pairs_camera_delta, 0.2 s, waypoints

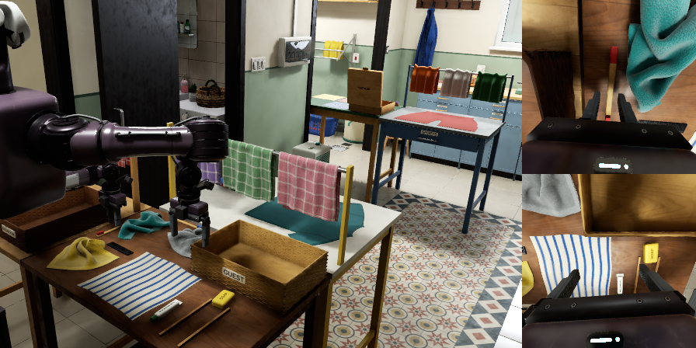R -216 192 1412, -3 94 34, 85 21 -48, 110. L -565 182 1793, -3 94 34, 80 23 -56, 32. Base. Camera 839, 3 -94 -34

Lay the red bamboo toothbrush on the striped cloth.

R: position x=+0 y=+0 z=+0 rotation rx=+0.0 ry=+0.0 rz=-0.1 | L: position x=+0 y=+5 z=+3
